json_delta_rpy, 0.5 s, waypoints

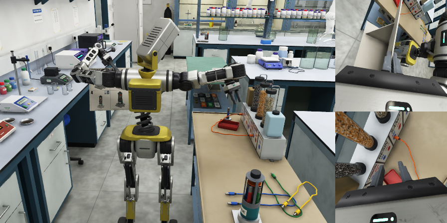R 234 -574 238, -33 -39 -86, -64 76 -11, 39. L 415 259 378, -25 -70 -67, -86 -15 48, 3. Base. Camera -1538 -180 886, 92 3 -38, 5 -100 2

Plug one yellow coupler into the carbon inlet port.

{"right": {"position": {"x": -117.2, "y": 32.3, "z": 75.8}, "rotation": {"roll": 8.1, "pitch": -0.1, "yaw": -19.4}}, "left": {"position": {"x": -0.4, "y": 0.1, "z": 0.8}, "rotation": {"roll": -0.2, "pitch": 0.2, "yaw": 0.0}, "grip": 0.00}, "base": {"forward": -1.3, "left": 0.0, "turn_left": 0.0}}
